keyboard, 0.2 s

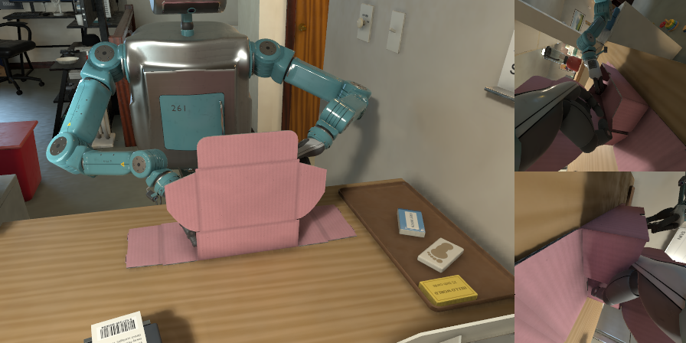R -131 567 725, 12 59 -80, 99 3 16, 0, tips 17 46 123, 23 57 124, 4 57 125. L 88 505 842, -6 91 -41, 94 18 27, 2, tips 18 -33 106, 20 -55 108, 7 -45 64. Base. Camera 593, 1 47 88, 100 -1 0

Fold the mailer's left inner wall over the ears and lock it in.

L> d31 r21 s1 i6 q4 j5 z18 thumb -2 10 1 index -2 -12 0 middle 0 -1 5
